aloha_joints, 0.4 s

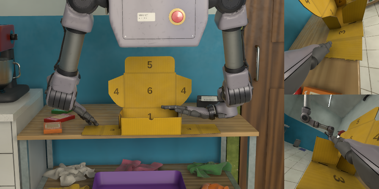R joints 14 11 68 90 -92 -85, 422 -119 838, -12 68 -72, 19 73 66, 30, tips 56 103 75, 30 143 97, 5 154 102, -20 144 98, -45 123 84. L joints 8 16 91 37 -81 -51, 464 316 825, -10 13 -99, -62 77 16, 30, tips 55 -104 74, 30 -143 97, 5 -155 100, -20 -142 101, -44 -123 85. Torso joints 538. Base. Camera -1346 89 1309, 98 -3 -18, -3 -100 -1
[0.141, 0.275, 1.589, 0.649, -1.422, -0.883, 0.32, 0.055, -0.104, 0.074, 0.030, -0.143, 0.097, 0.005, -0.155, 0.100, -0.020, -0.142, 0.101, -0.044, -0.123, 0.085, 0.237, 0.195, 1.192, 1.573, -1.603, -1.490, 0.31, 0.056, 0.103, 0.075, 0.030, 0.143, 0.097, 0.005, 0.154, 0.102, -0.020, 0.144, 0.098, -0.045, 0.123, 0.084, 0.538, 0.000, 0.000, 0.000]

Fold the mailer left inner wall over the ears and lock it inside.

[0.072, 0.295, 1.666, 0.661, -1.422, -0.860, 0.31, 0.055, -0.104, 0.074, 0.030, -0.143, 0.098, 0.005, -0.153, 0.102, -0.020, -0.145, 0.098, -0.044, -0.124, 0.084, 0.202, 0.198, 1.217, 1.572, -1.601, -1.459, 0.32, 0.057, 0.103, 0.075, 0.031, 0.143, 0.097, 0.005, 0.154, 0.102, -0.019, 0.144, 0.098, -0.043, 0.119, 0.089, 0.537, 0.000, 0.000, 0.000]
